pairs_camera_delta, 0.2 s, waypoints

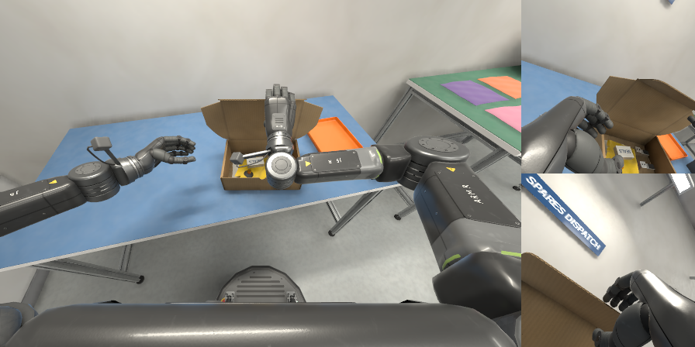R 31 -196 505, 0 -52 85, 0 -85 -52, 41, tips 15 19 124, 21 75 125, 4 75 125, -12 75 121, -28 77 109. L -209 -65 520, 91 4 42, 24 78 -58, 41, tips 15 -19 124, 21 -75 125, 4 -75 125, -13 -75 122, -28 -78 110. Base. Head 0 52. Camera 1391, 0 -60 -80

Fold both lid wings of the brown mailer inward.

R: position x=+3 y=+9 z=-17 rotation rx=+0.0 ry=+0.1 rz=+0.0 grip=+1 thumb thumb_x=+0 thumb_y=+0 thumb_z=+0 index index_x=+0 index_y=+0 index_z=+0 middle middle_x=+0 middle_y=+0 middle_z=+0 ring ring_x=+0 ring_y=+0 ring_z=+0 little little_x=+0 little_y=+0 little_z=+0 | L: position x=+0 y=+0 z=+0 grip=-8 thumb thumb_x=+0 thumb_y=-2 thumb_z=+0 index index_x=+0 index_y=+1 index_z=+0 middle middle_x=+0 middle_y=+1 middle_z=+0 ring ring_x=+0 ring_y=+0 ring_z=+0 little little_x=+0 little_y=+2 little_z=+0 | base forward=+0 left=+0 turn_left=+0.0
